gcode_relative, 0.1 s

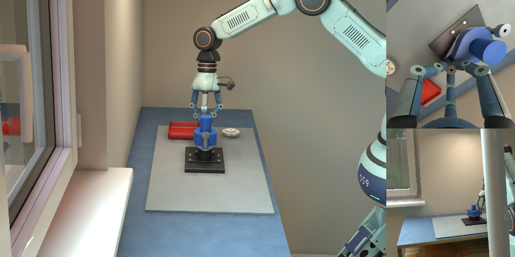R 476 -295 126, 7 17 -98, 99 7 8, 16, tips 0 -16 145, 15 9 146, -13 8 146. Base. Camera 1174 1484 781, -33 -88 -34, -94 34 3

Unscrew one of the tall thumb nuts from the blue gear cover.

G91 G1 X0.0 Y0.0 Z0.0 A-0.9 B-2.0 C11.8 S1.6
